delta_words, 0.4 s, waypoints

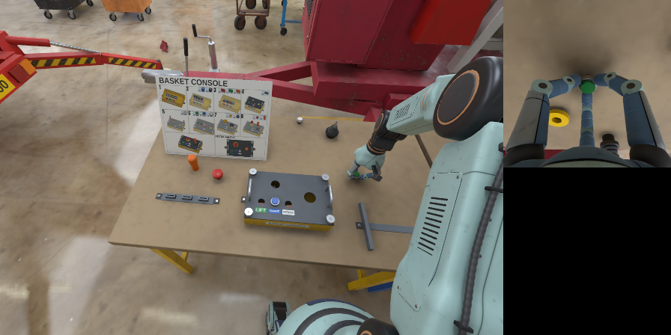R 397 675 441, 0 100 0, -81 0 58, 24, tips 0 -19 146, 17 10 146, -18 10 146. Base. Camera 701, 0 82 57, 100 0 0

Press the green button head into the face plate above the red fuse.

R up 10 close 16t500518490i477486485m523486485 B500500500
